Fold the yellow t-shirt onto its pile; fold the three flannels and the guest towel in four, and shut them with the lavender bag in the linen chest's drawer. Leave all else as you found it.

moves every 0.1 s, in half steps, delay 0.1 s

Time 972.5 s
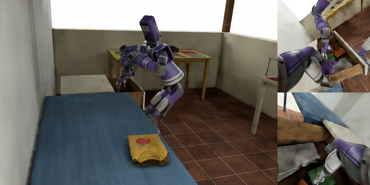C519 R467703869497600497446496416096t515490624i521604625m504604625r487605621e471618956 L488651815500600500541500409046t515483624i521422626m504422625r488423622e551619746

R488490514497468501500m500501500e511476524
R488494514496470502500
R489496512496470502500
R491498511496470499500
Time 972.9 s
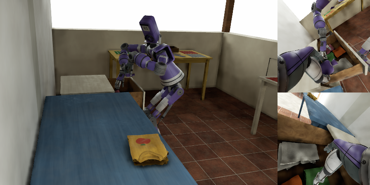C519 R464701871497600493467493406096t516490624i521604625m504604625r487605621e472613959 L488651815500600500541500409046t515483624i521422626m504422625r488423622e551619746

R492498509496472499500
R491500511494474501500
R491500511494474501500
R491500511493472500500
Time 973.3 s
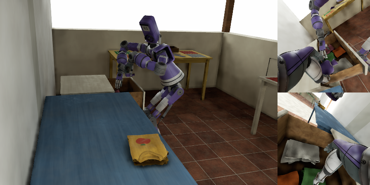C519 R463701873498599490484489402096t515490624i521604625m504604625r487605621e471607958 L488651815500600500541500409046t515483624i521422626m504422625r488423622e551619746

R490500508490472501500
R492500509490472501500e497496493
R493500510491474499500
R495502511492474497500
